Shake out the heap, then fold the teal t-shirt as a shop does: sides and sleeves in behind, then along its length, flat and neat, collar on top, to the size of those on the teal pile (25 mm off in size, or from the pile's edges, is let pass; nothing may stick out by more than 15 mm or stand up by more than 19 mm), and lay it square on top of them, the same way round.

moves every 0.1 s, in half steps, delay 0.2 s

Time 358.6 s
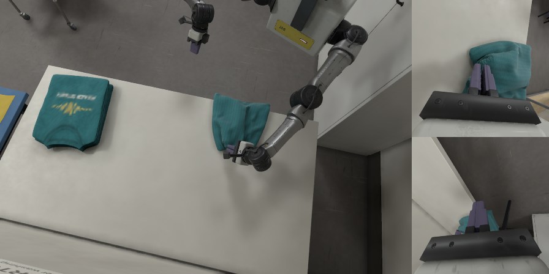C570 R494752448479591464546542578000e486737539 L536771337448572546523460589005e612734378

L485500526500504500500 B507503508
L481500530 B508504509
L482500531500504500500 B509504511
L481500537500506500500 B510504512
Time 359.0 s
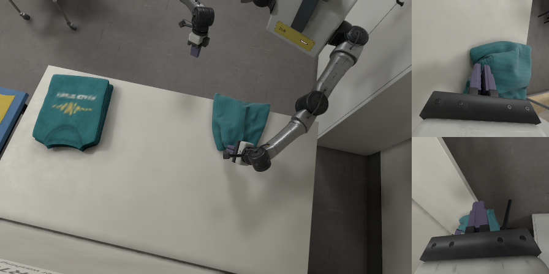C570 R495752443480591463545542579000e484737534 L535771337449572546523460589005e618736372

L477498541500506500500 B511505513
L475500545501506502500 B512505514
L476500546501506502500 B513505515
L475500548500506500500 B514506516
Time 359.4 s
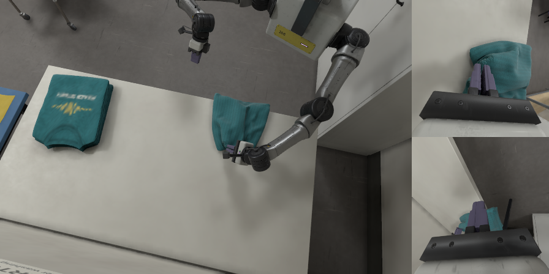C570 R496752435481591463542542580000e482737525 L535771337449573546523460589005e623738366

L473500552500506500500 B514506517
L473500555500508500500 B515505518
L473500555500508500500 B516505518
L471500556500508500500 B516506518
